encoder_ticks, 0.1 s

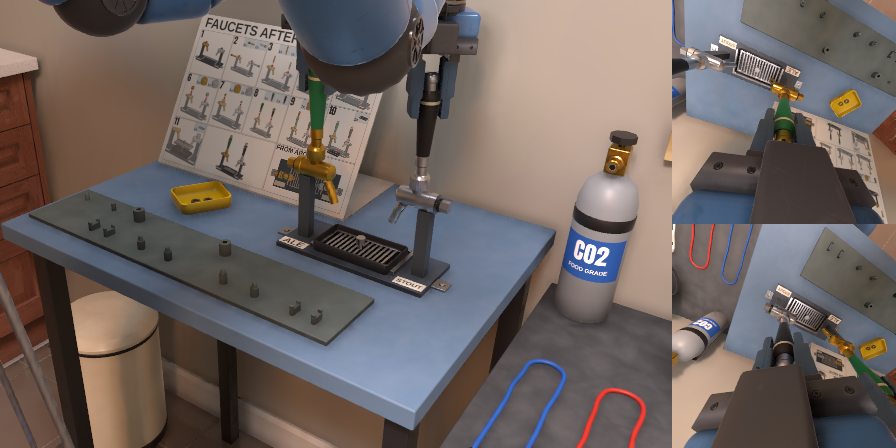R joints -13 41 69 0 -110 155, 642 -90 1096, 0 0 -100, -62 79 0, 28. L joints -14 41 69 0 -110 -155, 641 80 1096, 0 0 -100, -20 98 0, 28. Torso joints 831. Base. Camera -143 -435 1360, 76 46 -46, 54 -84 4
1904,2513,2836,2048,794,3806,28,1893,2517,2829,2048,797,289,28,831,0,0,2048

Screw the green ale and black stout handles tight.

1904,2514,2835,2049,793,3934,38,1894,2516,2832,2048,795,160,43,831,0,0,2048
